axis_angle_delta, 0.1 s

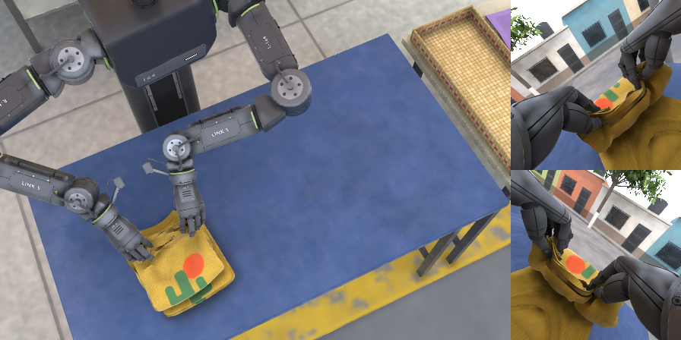R 458 -265 916, 23 23 -95, 94 18 27, 0, tips 6 46 100, 19 42 105, 4 65 104, -11 55 102, -24 50 92. L 459 -162 916, 23 -23 -94, -94 19 -28, 5, tips 12 -38 104, 20 -50 108, 4 -61 103, -10 -49 103, -23 -49 92. Base. Camera 1015 -227 2268, -40 19 -90, 51 86 -4

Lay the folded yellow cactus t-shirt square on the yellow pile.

right position: -1.3 0.0 -2.0; rotation: -0.21 0.93 0.31 1.6; thumb: 1.2 2.9 -2.2; index: -0.6 -2.7 -1.6; middle: 0.0 -0.2 0.0; ring: 0.1 -0.7 -0.3; little: 0.0 0.0 0.0
left position: -1.3 0.1 -2.0; rotation: 0.23 0.97 0.00 1.2; gripper: 0.0; thumb: 0.8 -3.8 -2.9; index: -0.6 3.5 -1.8; middle: 0.0 0.2 0.0; ring: -0.1 0.1 0.0; little: 0.0 0.0 0.0
base: 0.0 0.0 0.0
